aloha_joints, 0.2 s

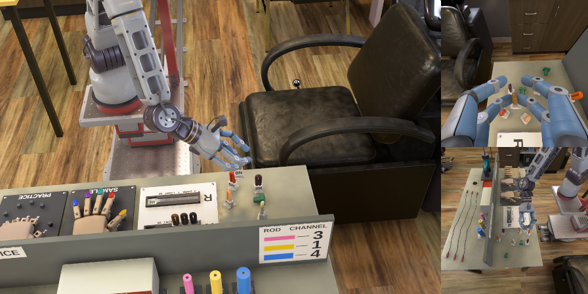R joints -24 28 120 -97 -44 135, 706 383 152, -1 76 -65, 100 0 -1, 23, tips 18 -20 147, 18 19 146, -18 10 144, -18 -10 145. Torso joints 405. Camera 1620 322 1077, -72 1 -69, 6 100 -5
[-0.427, 0.482, 2.102, -1.686, -0.774, 2.348, 0.18, 0.018, -0.020, 0.147, 0.018, 0.019, 0.146, -0.018, 0.010, 0.144, -0.018, -0.010, 0.145, 0.405]

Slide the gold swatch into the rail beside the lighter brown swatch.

[-0.307, 0.485, 2.095, -1.781, -0.837, 2.345, 0.18, 0.018, -0.019, 0.147, 0.018, 0.019, 0.146, -0.018, 0.000, 0.140, -0.018, 0.000, 0.141, 0.405]
